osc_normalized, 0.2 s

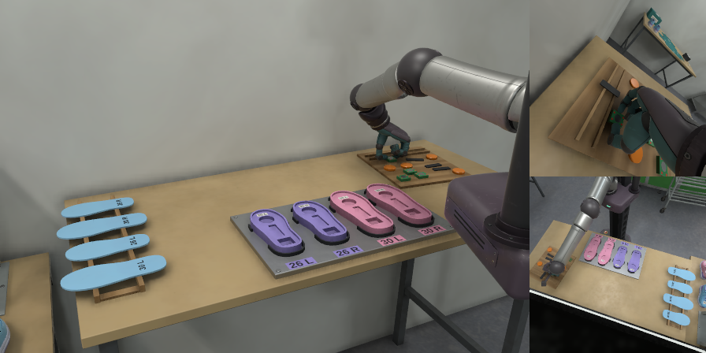R 739 82 9, 0 0 -100, 23 -97 0, 12, tips 17 27 106, 18 65 107, 6 43 72, -10 40 65, -21 39 58. Base. Camera -622 520 555, 92 -4 -40, -5 -100 -1

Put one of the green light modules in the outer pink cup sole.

[-0.010, -0.004, 0.148, -0.002, 0.002, 0.014, 1.00, 0.000, 0.009, 0.004, -0.004, -0.015, -0.001, 0.000, 0.000, -0.012, 0.000, 0.000, -0.011, 0.006, 0.000, -0.009, 0.000, 0.000, 0.000]
